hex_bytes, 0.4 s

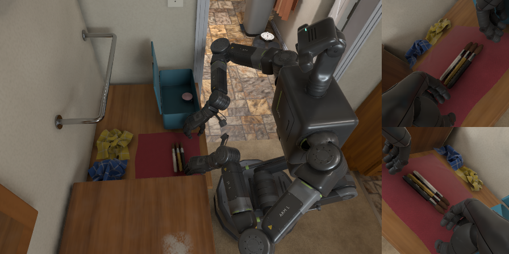R 52 972 684, 0 100 0, -96 0 -29, 26, tips 15 26 125, 21 67 125, 4 68 126, -13 68 121, -28 70 109. L 61 981 499, 0 100 0, 98 0 -20, 26, tips 15 -26 124, 21 -67 126, 4 -67 125, -12 -68 122, -27 -70 109. Base. Camera 1021, 3 80 60, 100 -3 0

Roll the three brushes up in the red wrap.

7FC80B93C800800800BAB8008008008008008008008008008008008008008008007F97F88E0800800800BA6800800800800800800800800800800800800800800800800800800
